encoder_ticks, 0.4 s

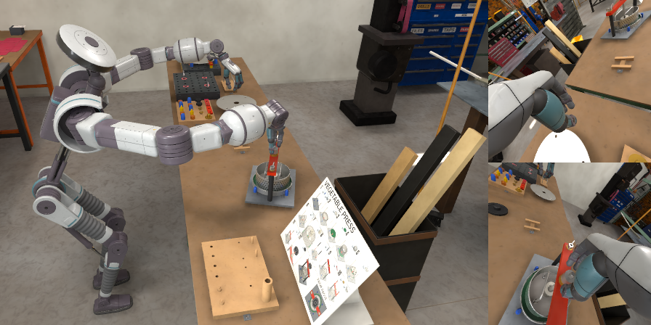R joints 134 55 -106 78 121 -58 -36, 845 -339 208, 0 0 -100, 61 79 0, 47, tips 21 24 153, 30 92 155, 6 92 154. L joints 117 54 -80 68 106 -67 -34, 883 415 193, 0 1 -100, -71 71 0, 16, tips 21 -40 153, 30 -76 155, 6 -76 155. Torso joints 433. Base. Camera 208 -1744 1107, 28 79 -54, 95 -32 3
3572,2669,841,2941,3421,1390,1635,47,21,24,153,30,92,155,6,92,154,3375,2664,1138,2823,3251,1287,1657,16,21,-40,153,30,-76,155,6,-76,155,433,0,0,2048

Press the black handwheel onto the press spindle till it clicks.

3612,2656,841,2930,3434,1349,1644,44,21,28,153,30,89,154,6,91,154,3376,2663,1138,2821,3251,1287,1657,16,21,-40,153,30,-76,155,6,-77,154,432,0,0,2048
